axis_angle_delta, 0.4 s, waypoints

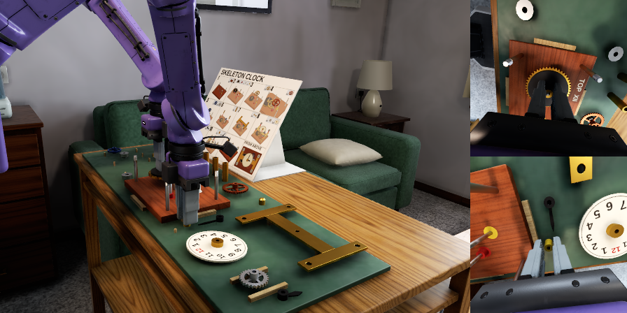R 424 -162 828, 0 0 -100, 0 -100 0, 19. L 461 36 870, 0 0 -100, 100 0 0, 15. Base. Camera 109 -820 1179, 52 80 -30, 84 -54 3

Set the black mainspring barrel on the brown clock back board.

right position: 0.0 0.0 0.0
left position: -0.1 0.0 -1.2; gripper: 0.0
base: 0.0 0.0 0.0
